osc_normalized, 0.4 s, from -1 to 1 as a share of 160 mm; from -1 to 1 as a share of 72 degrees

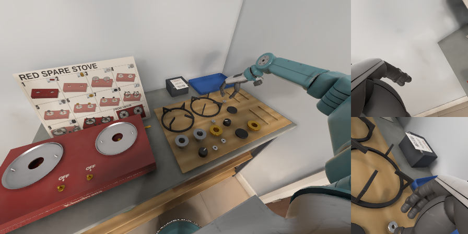R 575 -516 884, 0 0 -100, 86 51 0, 25, tips 15 27 124, 24 66 125, 6 67 125. L 543 513 1007, 0 0 -100, -95 -31 0, 96, tips 15 12 123, 24 -102 126, 6 -107 125. Base. Head -23 46. Camera 180 -31 1274, 64 -27 -72, -39 -92 0

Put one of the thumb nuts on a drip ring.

[0.001, -0.004, -0.079, 0.000, 0.000, 0.000, 0.48, 0.000, 0.000, 0.000, 0.000, 0.000, 0.000, 0.000, 0.000, 0.000, 0.000, 0.000, 0.000, 0.000, 0.000, 0.000, -1.00, 0.000, 0.000, 0.000, 0.000, 0.000, 0.000, 0.000, 0.000, 0.000, 0.000, 0.000, 0.000, 0.000, 0.000]
